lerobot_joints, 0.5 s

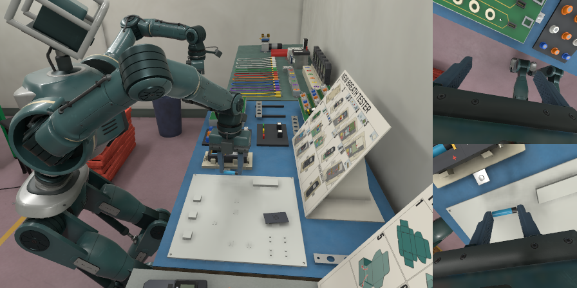R joints 126 17 -137 97 -54 58 161, 467 -107 48, 0 0 -100, 95 -30 0, 44. L joints -26 117 34 112 114 -86 35, 387 343 145, 0 0 -100, 0 -100 0, 110. Torso joints 269. Base. Camera 404 -881 567, 3 87 -49, 100 -6 -5
{"right_j1.pos": 126.1, "right_j2.pos": 17.5, "right_j3.pos": -136.7, "right_j4.pos": 96.8, "right_j5.pos": -53.6, "right_j6.pos": 57.8, "right_j7.pos": 161.3, "right_grip.pos": 40, "left_j1.pos": -26.2, "left_j2.pos": 117.0, "left_j3.pos": 34.3, "left_j4.pos": 112.1, "left_j5.pos": 114.2, "left_j6.pos": -85.7, "left_j7.pos": 35.1, "left_grip.pos": 100, "t1.pos": 269.4, "forward.pos": 0.0, "left.pos": 0.0, "turn_left.pos": 0.0}

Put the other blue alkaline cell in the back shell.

{"right_j1.pos": 122.1, "right_j2.pos": 17.5, "right_j3.pos": -126.3, "right_j4.pos": 95.5, "right_j5.pos": -58.9, "right_j6.pos": 64.9, "right_j7.pos": 119.4, "right_grip.pos": 37, "left_j1.pos": -26.2, "left_j2.pos": 117.0, "left_j3.pos": 34.3, "left_j4.pos": 112.2, "left_j5.pos": 114.2, "left_j6.pos": -85.7, "left_j7.pos": 35.1, "left_grip.pos": 100, "t1.pos": 269.4, "forward.pos": 0.2, "left.pos": 0.1, "turn_left.pos": 0.0}
